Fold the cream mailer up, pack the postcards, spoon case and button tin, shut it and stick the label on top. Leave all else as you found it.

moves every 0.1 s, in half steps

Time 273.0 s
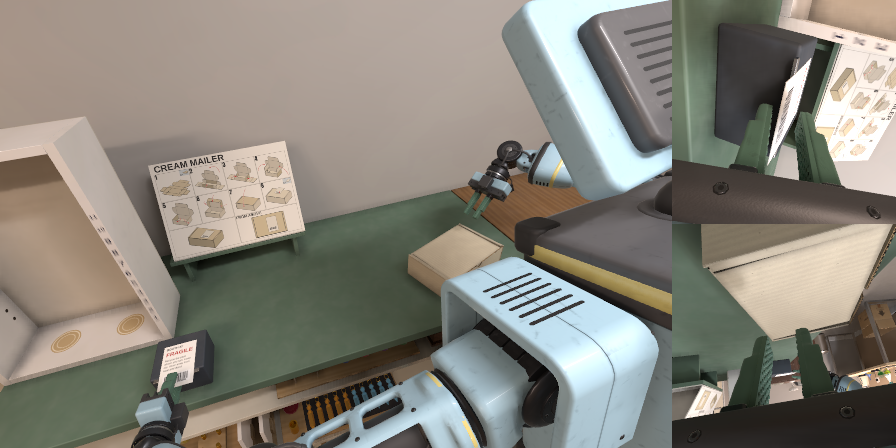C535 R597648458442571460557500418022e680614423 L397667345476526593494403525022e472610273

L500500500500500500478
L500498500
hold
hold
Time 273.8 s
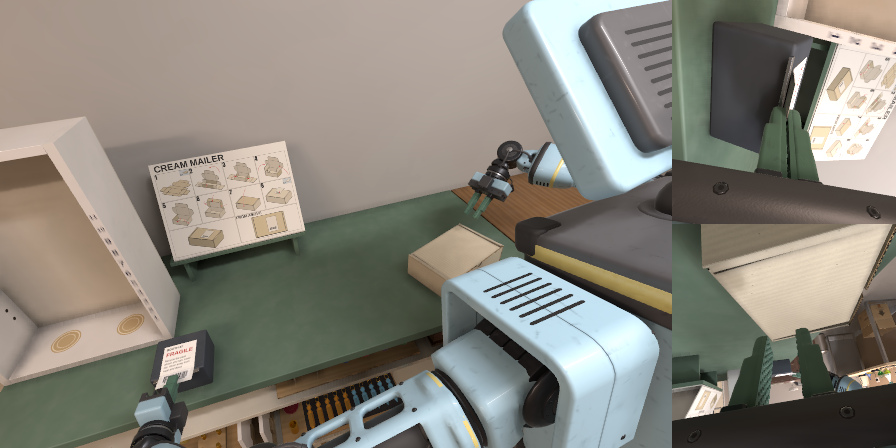C535 R597648458442571460557500418022e680614423 L397665345475525594493403524000e472610273

L503488495e491464500
L503464490e486436501
L505444487
L507432488
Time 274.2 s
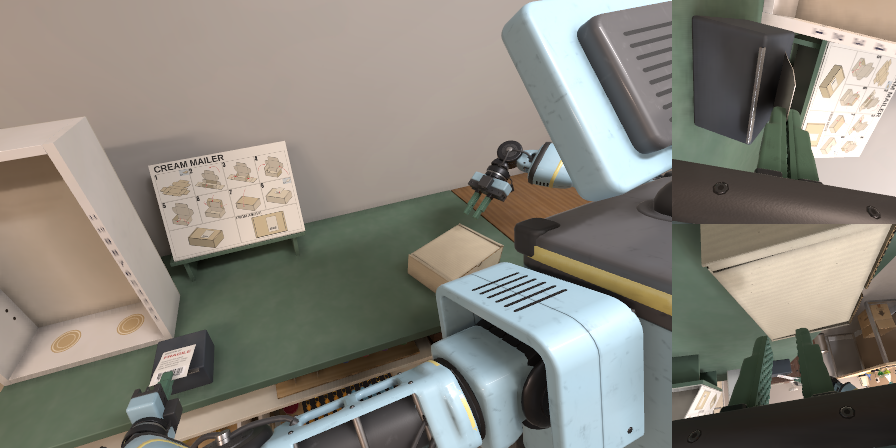C535 R597648458442571460557500418022e680614423 L398658343475526593494403525000e470597274

L504432488
L500452491
L500484496501500498500
hold
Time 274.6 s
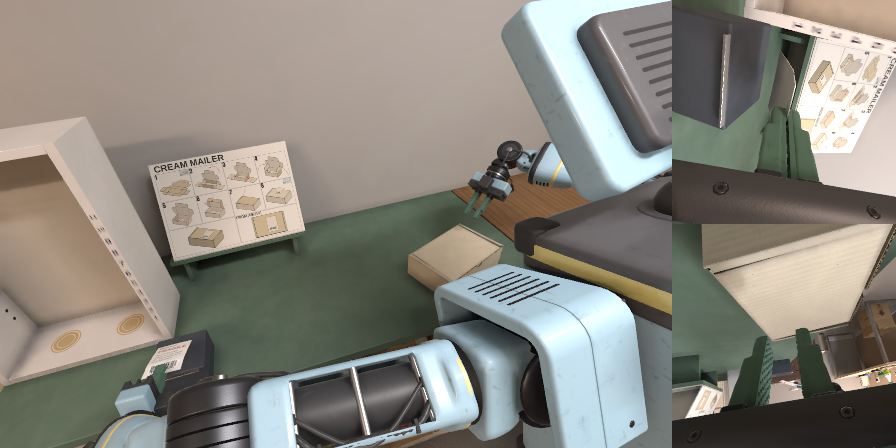C535 R597648458442571460557500418022e680614423 L398649341476526594493403525000e468583280

hold
hold
Le504506488
Re500496500 Le504508480
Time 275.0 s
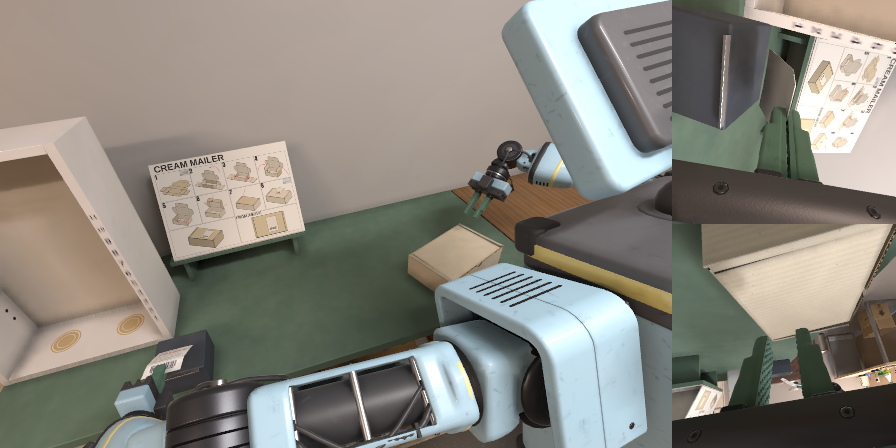C535 R597648458442571460557500418022e680614423 L398649341476526594493403525000e468583279

Re500506500
Re500510500 L501502498e503506486
Le507508483
hold
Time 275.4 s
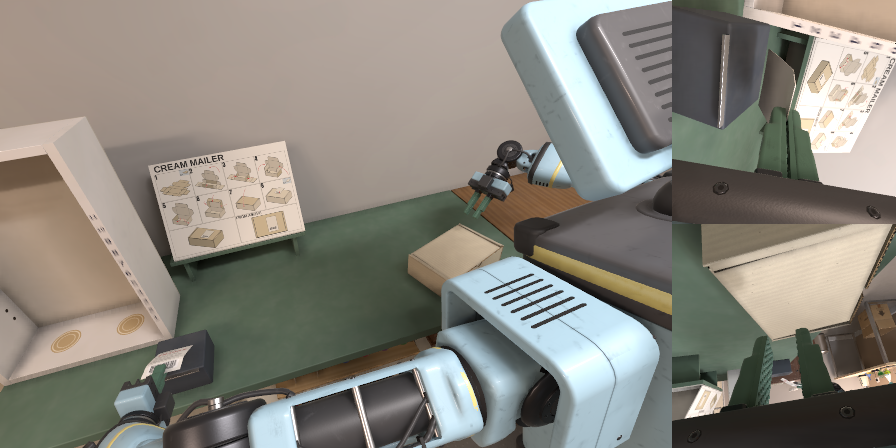C535 R597648458442571460557500418022e680614423 L398649341476526594493403525000e469585276

Re500500500 Le504506488
L498500499
Re500500500 Le504506488
hold
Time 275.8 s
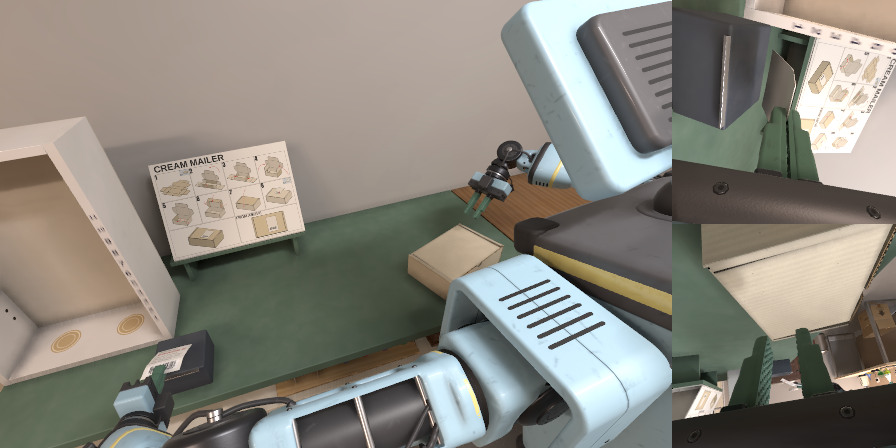C535 R597648458442571460557500418022e680614423 L398649341476526594493403525000e470586274

L500500500e504504493
Re499494497 Le503506490
hold
hold
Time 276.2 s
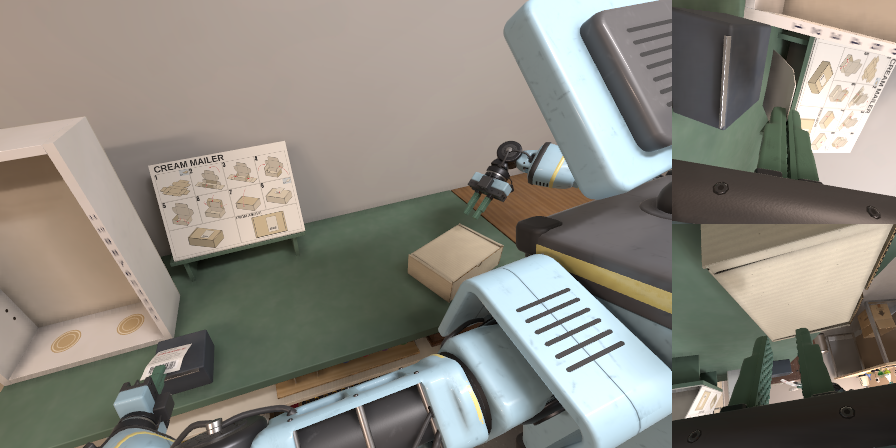C535 R597649458442571460557500418022e680614422 L398649341476526594493403525000e470587272

Re502500501 L501500498e503504490
Le504506488
Re502506501
L498500499
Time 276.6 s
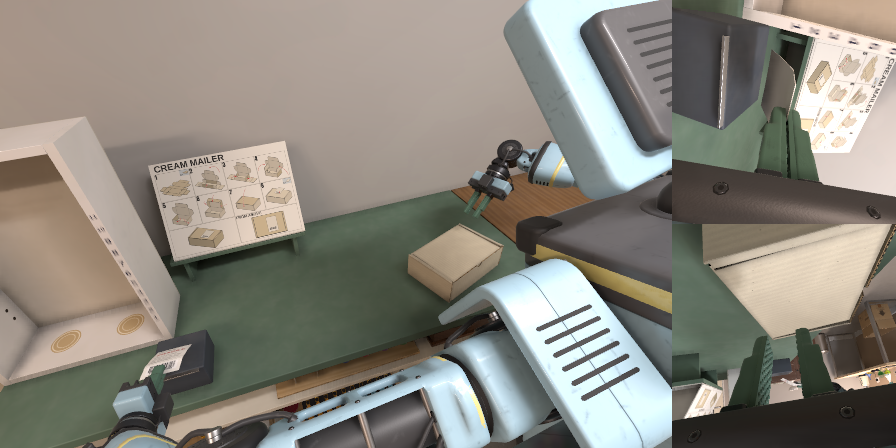C535 R597649458442571460557500418022e680613422 L398649341476526594493403525000e471588271

Le502510492
hold
hold
L519506510500496500500
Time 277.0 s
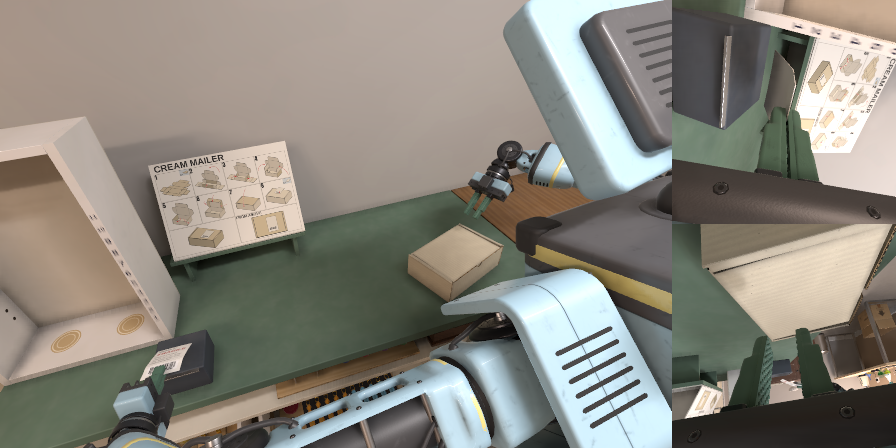C535 R597649458442571460557500418022e680614422 L399649342476526594493403525000e471589270

L541500525502492501500e513476471
L566496538502488501500e520470459
L583494549502486501500e523472458
L588494552499486502500
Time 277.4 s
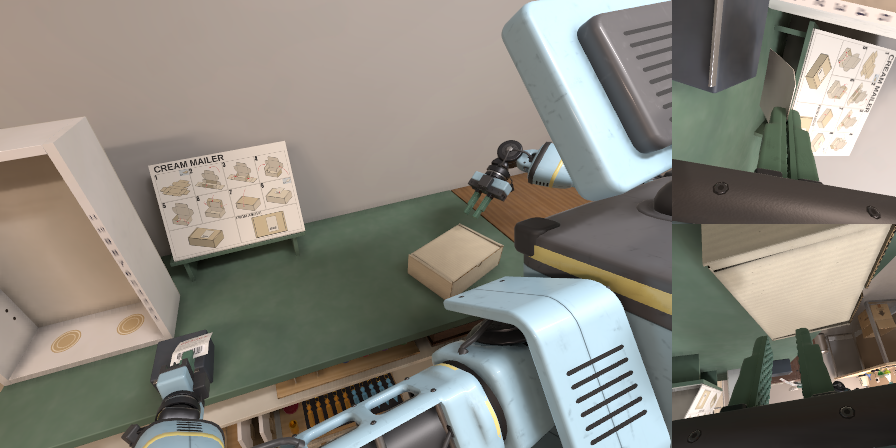C535 R597648458442571460557500418022e680614423 L411648349468525592492403523000e474584262

L588498552500486500500
L581494548502486501500e514506474
L575498543500488500500e508512486
L571498541500490500500e500510500
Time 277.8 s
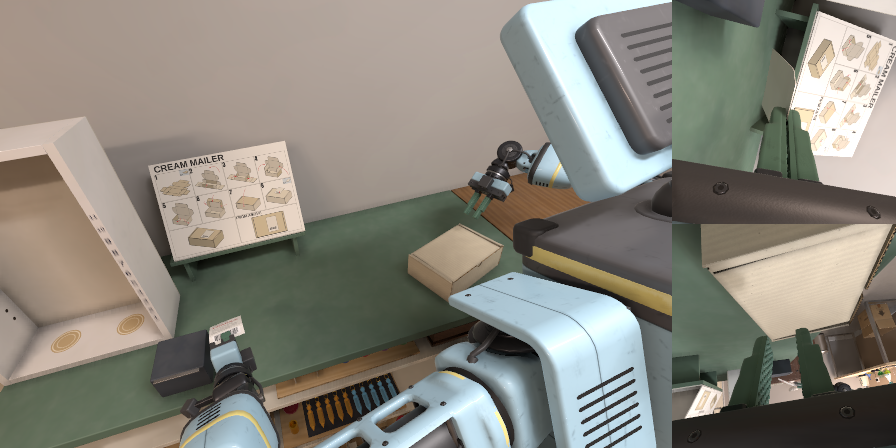C535 R597648458442571460557500418022e680615423 L431648360458525587489403522000e477584257

L574496544502488501500
L576494548501486503500
L583498552499486502500
L588498552500484500500
